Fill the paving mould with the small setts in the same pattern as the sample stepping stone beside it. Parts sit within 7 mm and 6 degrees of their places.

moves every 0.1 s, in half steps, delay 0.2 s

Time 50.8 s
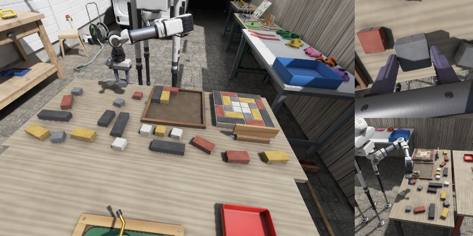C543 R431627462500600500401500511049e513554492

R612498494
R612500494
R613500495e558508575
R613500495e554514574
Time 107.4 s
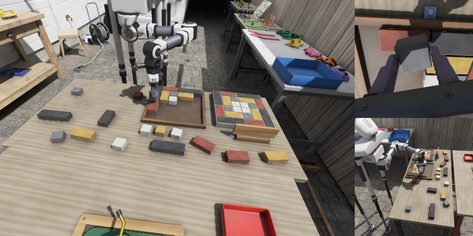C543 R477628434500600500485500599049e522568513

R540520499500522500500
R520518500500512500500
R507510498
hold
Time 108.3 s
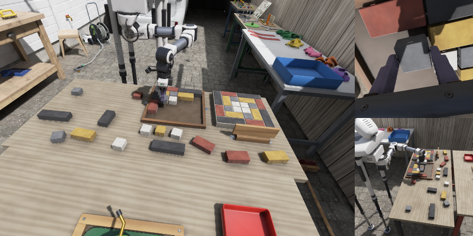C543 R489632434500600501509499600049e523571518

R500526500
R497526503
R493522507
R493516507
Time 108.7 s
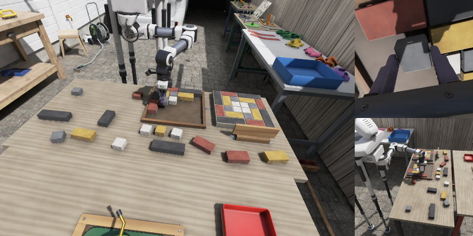C543 R489636434500600500510500599049e523573518

R496512504
R499508501
R499506501500500500515
hold
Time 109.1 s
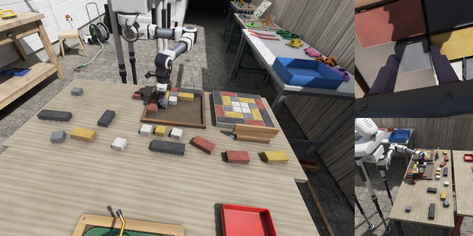C543 R488640435500600500510500599049e523575518

hold
hold
hold
hold
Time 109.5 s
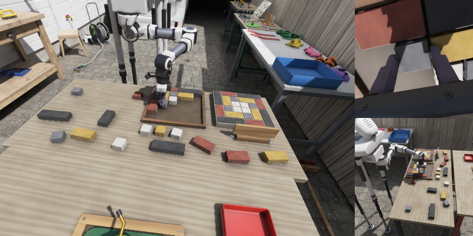C543 R488641435501600500510500599049e523576518

hold
hold
R500488500
R500476497
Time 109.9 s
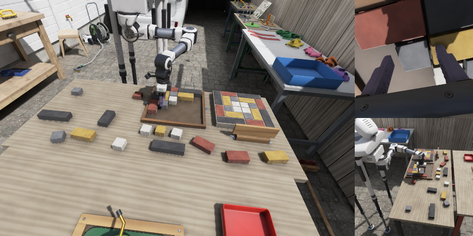C543 R488641435500600500511500599064e523575518

R493468485
R480470466500502500500
R463478440500504500500
R453486422500506500500
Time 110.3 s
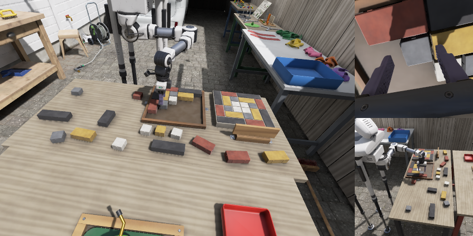C543 R487636433500600500510500599064e523573517

R446492409e474506400
R444496408500504500500
R444500405500506500500
R444500405499506501500
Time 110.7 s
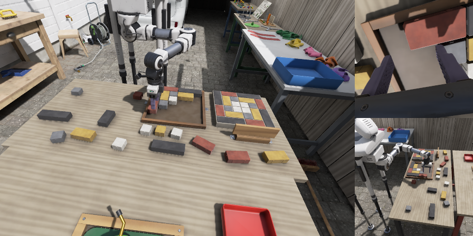C543 R477633417500600500514500599064e520572501

R444502405499506501500
R444502408
R443502406499506499500
R444500405
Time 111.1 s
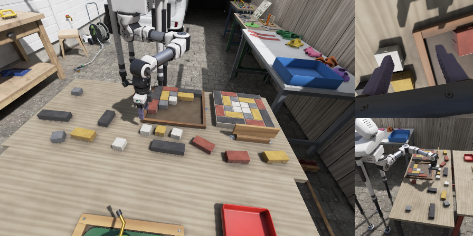C543 R465633398500600500518500598064e510573480

R444500405500506500500
R446502406499506501500
R449504412
R455506420497504500500
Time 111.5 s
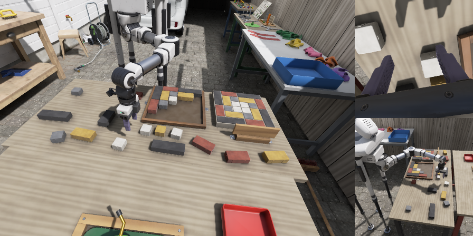C543 R455633381500600501520499598064e496573463

R466506440
R479508461499502499500
R494506480
R498502493
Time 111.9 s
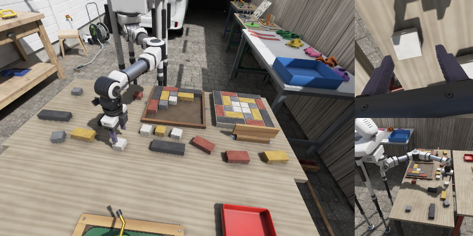C543 R445634365499600500524500597064e479575450

hold
hold
R500512500
R499524499
R497536500
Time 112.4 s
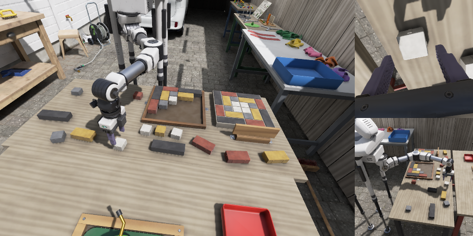C543 R444635363500600500524500597064e476575449

R499538499500502500500
R499534499
R499524499
R500512500
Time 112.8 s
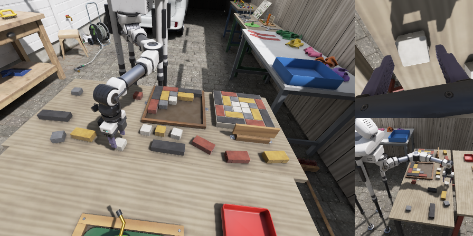C543 R444641363500600500524500597064e476578448

hold
hold
hold
R499500501500500500460
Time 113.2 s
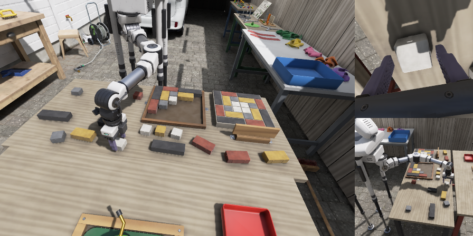C543 R444644363500600500525500597064e475580448

R499500501500500500460
R500500500500500500460
hold
R500500500500500500460
R500500500500500500460
